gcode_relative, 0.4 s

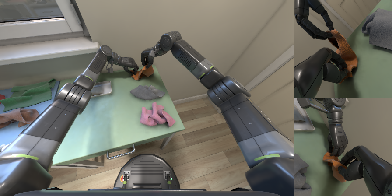R 659 1 880, 6 7 -100, 65 75 9, 3, tips 19 42 122, 20 60 125, 5 60 124, -13 58 122, -28 59 110. L 691 97 795, 20 -17 -97, -14 97 -20, 0, tips 16 -41 122, 21 -57 125, 4 -57 124, -13 -54 122, -28 -55 109. Base. Head 0 48. Camera 132 0 1289, 57 0 -82, 0 -100 0

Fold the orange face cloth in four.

T1 G91 G1 X7.2 Y-2.5 Z30.1 A2.1 B-1.3 C1.6 S0.0
T2 G91 G1 X-12.6 Y19.1 Z43.2 A0.4 B2.4 C10.7 S0.0
T2 M100 (middle) -0.1 1.5 -0.5
T2 M100 (ring) -0.2 1.5 0.4
T2 M100 (little) 0.0 1.8 0.0
